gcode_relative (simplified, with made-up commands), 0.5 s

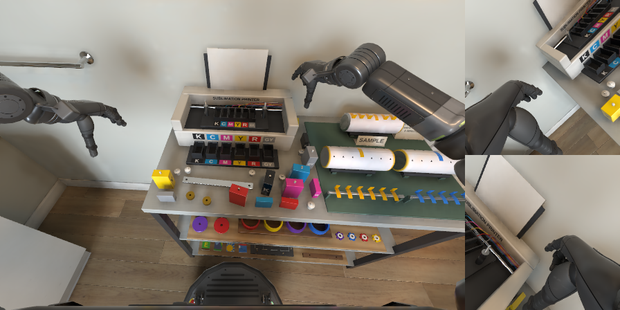R 639 -226 209, 30 6 -95, 92 25 31, 72, tips 15 -12 123, 15 105 124, 6 44 74, -10 40 66, -21 39 60. L 438 341 194, 0 0 -100, -97 25 0, 96, tips 15 12 123, 21 -106 124, 4 -106 125, -13 -107 122, -28 -104 102. Base. Head 0 50. Camera 81 1 562, 62 0 -78, 0 -100 0

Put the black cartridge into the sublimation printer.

T1 G91 G1 X-39.5 Y-40.6 Z-26.5 A-1.9 B12.6 C-13.8 S71.9
T2 G91 G1 X-0.1 Y-0.3 Z0.1
